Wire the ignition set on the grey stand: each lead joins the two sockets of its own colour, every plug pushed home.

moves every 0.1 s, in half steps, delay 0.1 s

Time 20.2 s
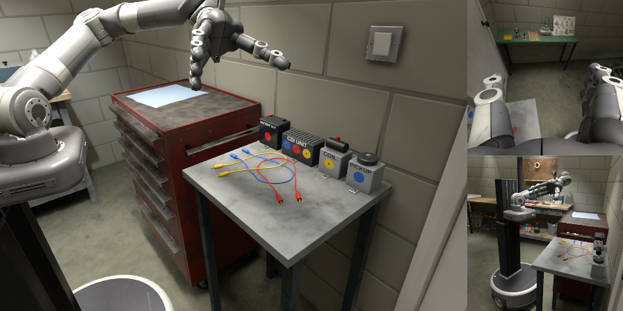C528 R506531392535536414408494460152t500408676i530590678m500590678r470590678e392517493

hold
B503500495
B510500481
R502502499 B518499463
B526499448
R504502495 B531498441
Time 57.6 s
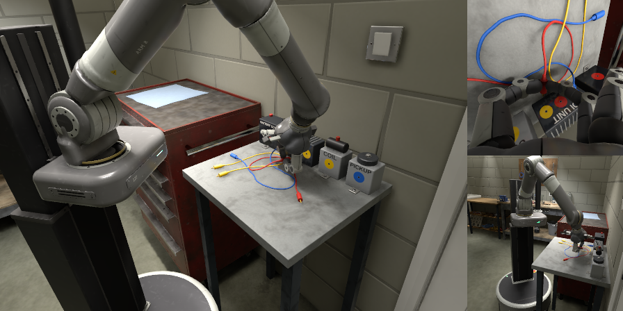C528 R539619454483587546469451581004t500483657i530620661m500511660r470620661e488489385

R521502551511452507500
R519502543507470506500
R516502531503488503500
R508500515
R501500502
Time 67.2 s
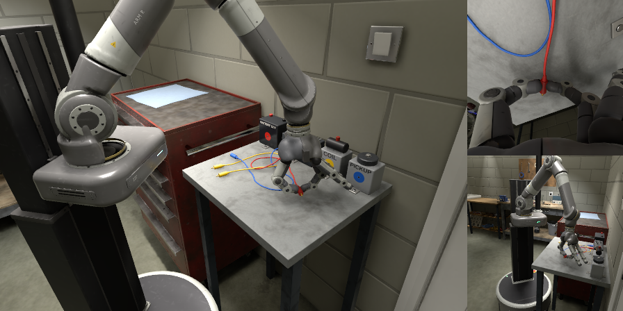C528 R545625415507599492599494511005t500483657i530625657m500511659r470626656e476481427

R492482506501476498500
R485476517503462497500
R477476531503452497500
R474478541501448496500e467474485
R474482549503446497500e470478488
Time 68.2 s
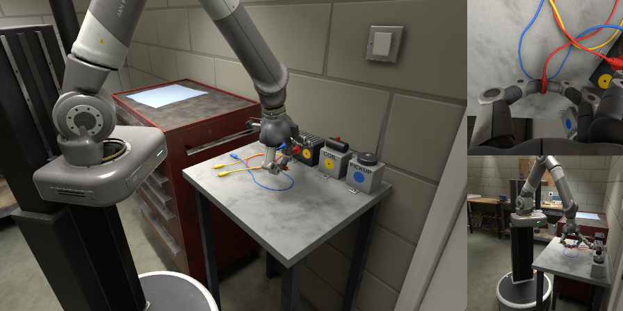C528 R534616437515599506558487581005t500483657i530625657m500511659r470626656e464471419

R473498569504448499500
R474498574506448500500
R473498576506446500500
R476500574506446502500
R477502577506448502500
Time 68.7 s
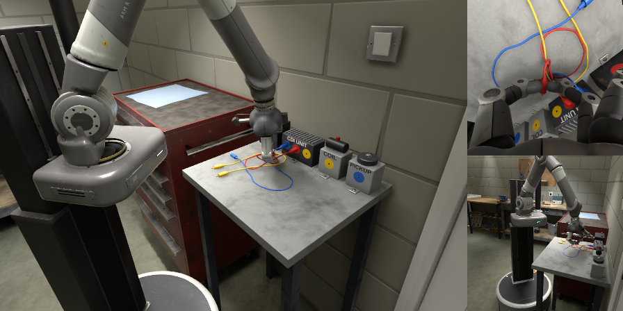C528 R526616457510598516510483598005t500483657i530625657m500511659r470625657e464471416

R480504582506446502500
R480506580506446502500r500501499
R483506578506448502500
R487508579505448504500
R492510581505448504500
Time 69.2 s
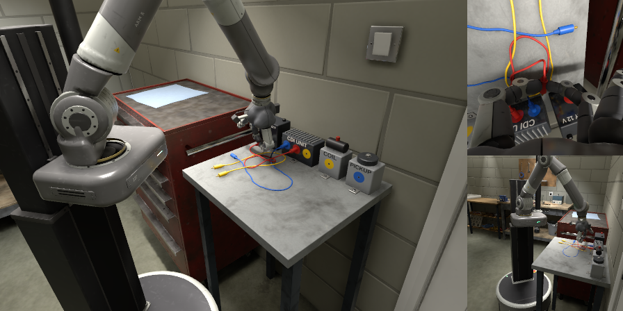C528 R521617479498597522461479590005t500483657i530625657m500511659r470626656e472476418

R500514577505454504500e540540528
R507514558504474501500e529532531
R511512536e517522521
R508506515e508512508
R503500503e504504501
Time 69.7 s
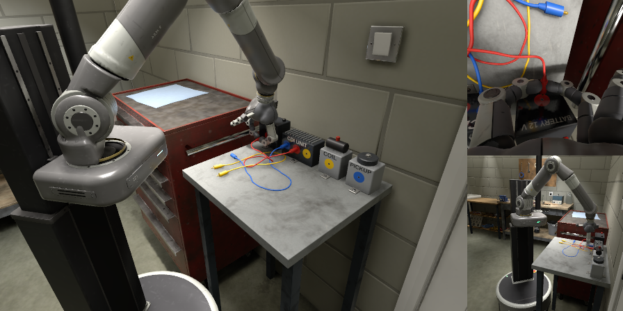C528 R522620495490597523439476575005t500483657i530625657m500511659r470626656e481485425

hold
hold
R504502501500500500500
R507502504
R507500506
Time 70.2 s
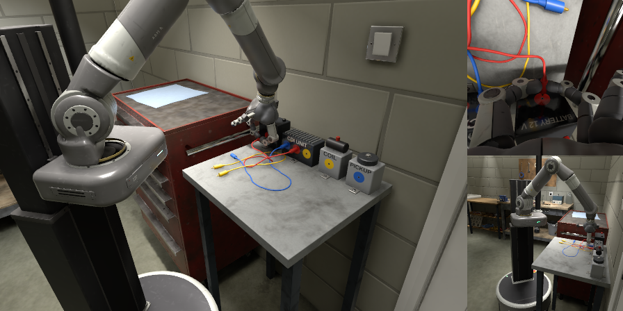C528 R522621495490597523439476575005t500483657i530625657m500511659r470626656e482486425

R507498506
R509498506
R509500506
R511500507
R512500509
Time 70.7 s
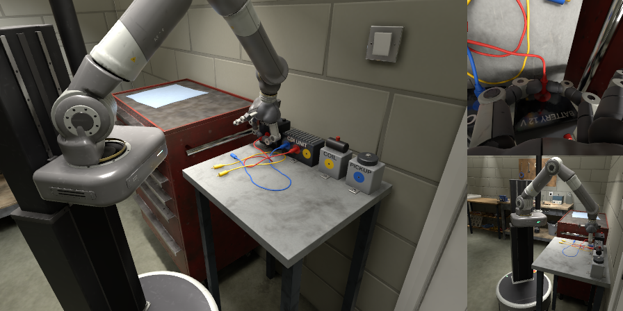C528 R524620497490597523439476575005t500483657i530625657m500511659r470626656e483487426

R516500511
R517500513
R521500514
R519500514
R517498513501498498500
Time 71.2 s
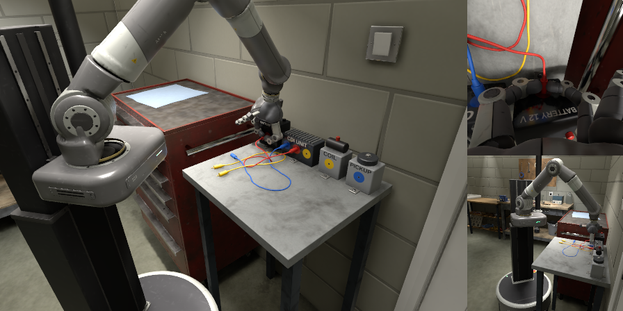C528 R526621498490597523439475576005t500483657i530625657m500511659r470626656e484489427

hold
hold
R512500509t500509495m500485491
R509500506t500500499i500501500m500499500
R503500503t500499500m500501500
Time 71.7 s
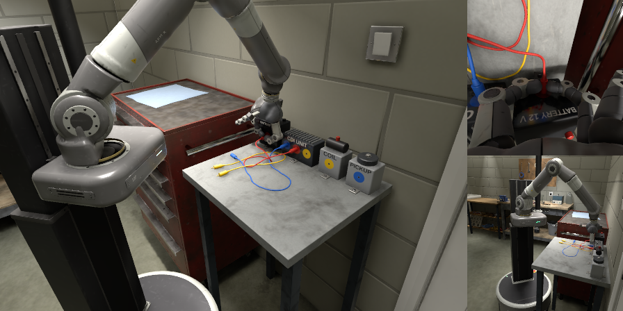C528 R526621498490597523439476575005t500482657i530625657m500511659r470626656e484489427

R501502498t500498500m500502500
R495502495t500497500m500503500
R495496495t500492501m500509500r500499500
R491480487t500486501i500499501m500516500
R485468477t500491501m500513500
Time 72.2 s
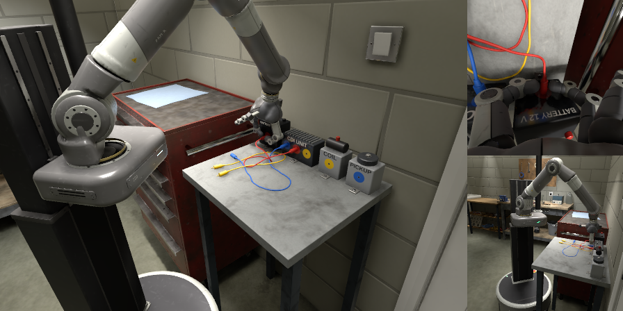C528 R525619497490597523438476575024t500474657i530625656m500521660r470622660e483486425

R478470467t500496500m500506500r500504496
R473482462499504502500r500503497
R467494456498528501500r500503497
R460500448496552499500t500500501
R458502449495566496500r500503497
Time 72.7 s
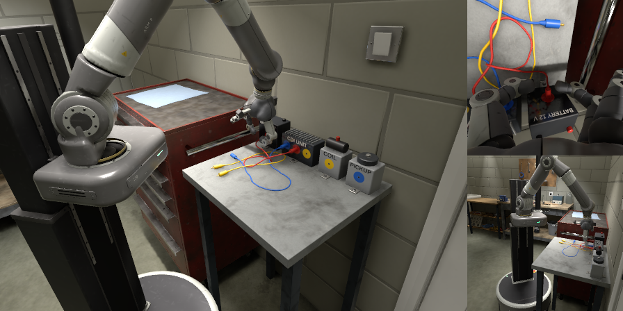C528 R517615485495597523455477586034t500470657i530625657m500528660r470619662e473477420

R463502453494572498500r500503497
R466504458494574498500r500503497
R468506458494574498500r500503497
R467506460494572500500r500504496
R467508460493572502500
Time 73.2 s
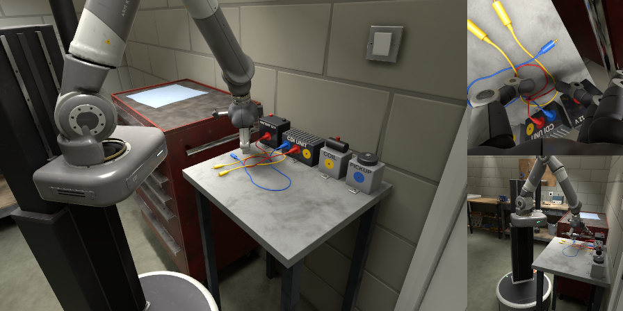C528 R509616474510598518515481597034t500470658i530625657m500528660r470616665e458469423

R469508462493574502500r500506495
R471508463494574500500
R471508463495574503500e453498541
R472508465495574503500r500505496e458502538
R472510465495574505500r500505496e468504535
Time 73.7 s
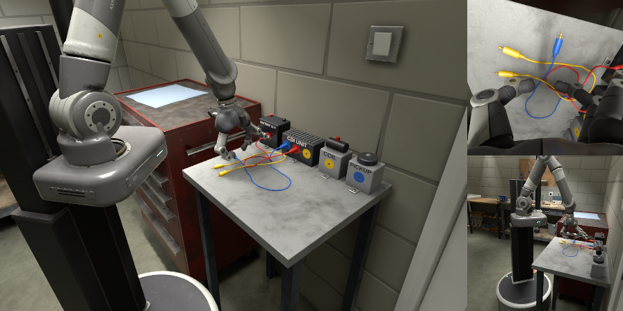C528 R501618463515599504575486564034t500470658i530625657m500528660r470618663e445467432

R472510465495572505500r500505496
R474510468496572505500r500504496
R474510468496572505500
R475510470498574506500
R476508473498570506500
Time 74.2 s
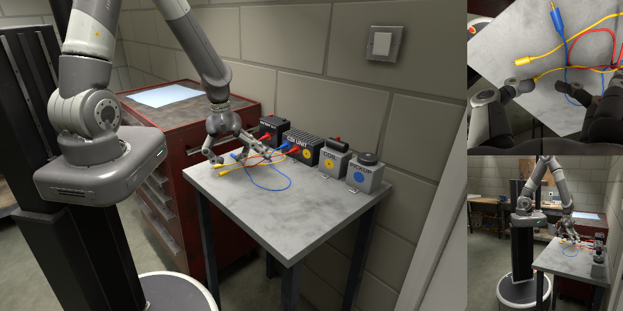C528 R493621454509599492600491500034t500470658i530625657m500528660r470624658e439468440

R481508480499558504500
R487506488499540502500
R493502494499520502500
R499500498
R501500498500500500500
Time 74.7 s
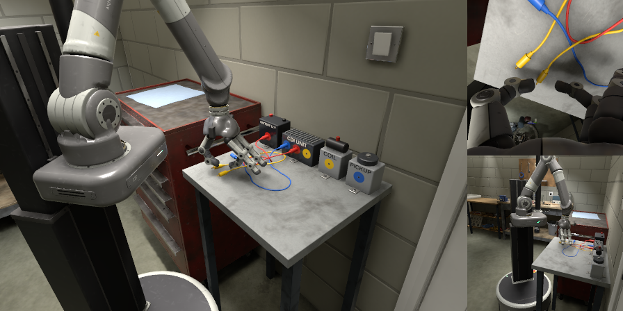C528 R489622450502599490592494461034t500470658i530625657m500528660r470624657e438470443

hold
R500502500
R498514499
R496526499
R496532499
R498530499
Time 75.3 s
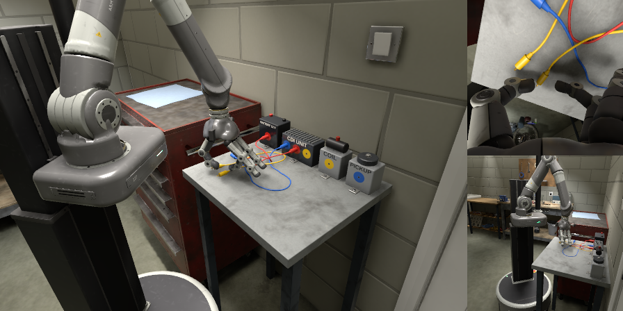C528 R489625450502599489592494462034t500470658i530625657m500528660r470624657e440471445

R501522498500502500500
R502514501
R500506500
Rt500500501
hold
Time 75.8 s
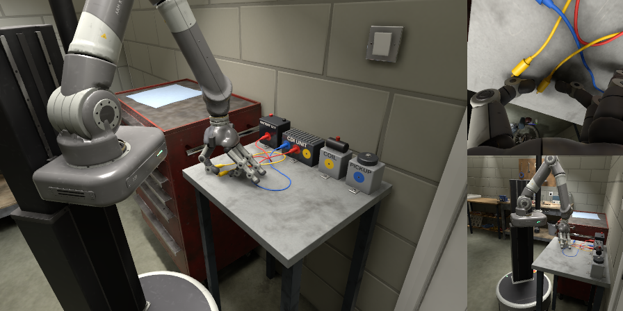C528 R489630450502599489592494461034t500470657i530625657m500528660r470624657e443474448

hold
Rt500504501m500495500
R500506500
Rm500495500
R502506499t500503501m500495500
Rm500495500
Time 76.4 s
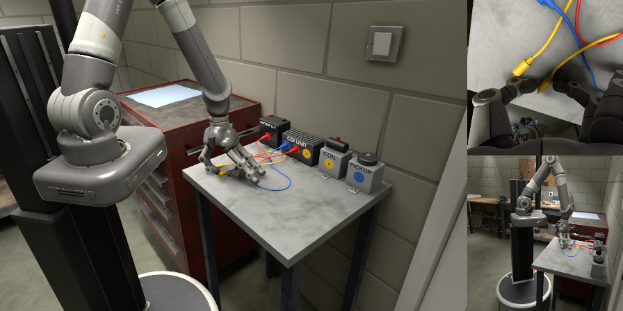C528 R488630450501599490592495461026t500473657i530625657m500523660r470624657e443474448

Rt500502501m500495500
Rt500503501m500495500
Rt500503501m500495500
Rt500503501m500495500
Rt500504501m500495500
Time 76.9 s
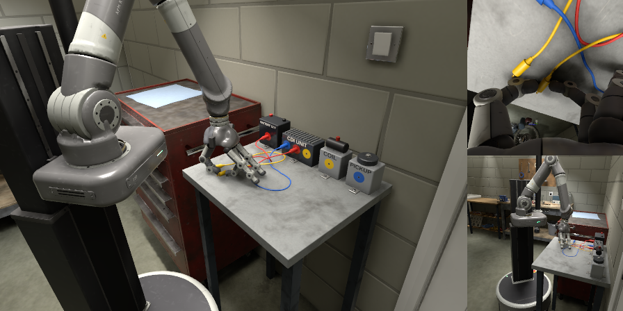C528 R489630450501599490592495461016t500476656i530625657m500516660r470624657e443474448

R502504499t500502500m500495498r500499501
R502502499t500509496i500496503m500485490r500494505
R501498498t500515492i500493506m500476483r500493506
R501490498t500516491i500493506m500476483r500492506
R500476500t500518491i500492506m500475484r500492506
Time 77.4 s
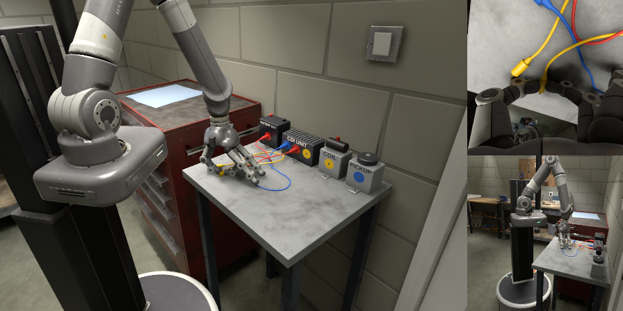C528 R489630450502599489592494461006t500480656i530620661m500509657r470619662e443473448

R500468500t500518491i500492506r500492506
R500478500i500492506r500492505
Ri500492505m500474482r500492505
R500500500t500517490r500492505
Ri500497502r500492505
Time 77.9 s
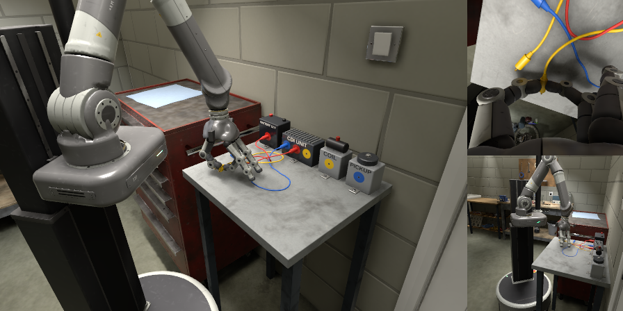C528 R489625450502599489592494461005t500481656i530609669m500510658r470608669e439471445

Ri500495503r500492504
Rr500493503
Ri500508494r500508495
Ri500516489r500518489
Ri500517488r500518489
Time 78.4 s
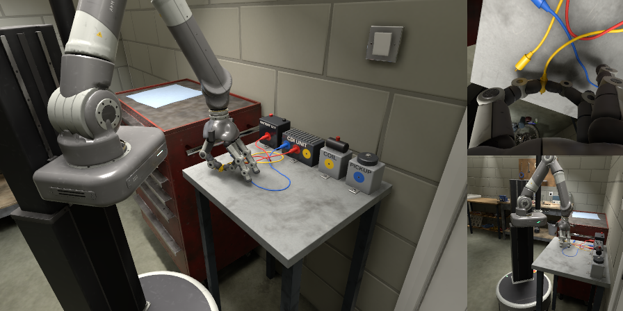C528 R489625450502599489592494461005t500481656i530607670m500510658r470603672e439471445

Ri500515488r500516489
Rr500512491
Rr500509493
hold
hold
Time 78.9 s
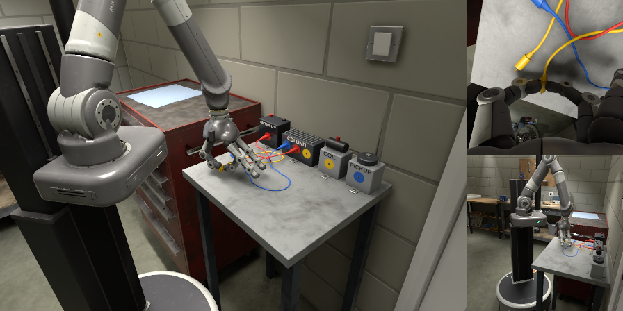C528 R489625450502599489592494461005t500481656i530625656m500510658r470625657e439471445

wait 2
R502494501501484498500
R506490500499466496500
R518488501498448493500
R529490502498434491500
R539490502500428492500
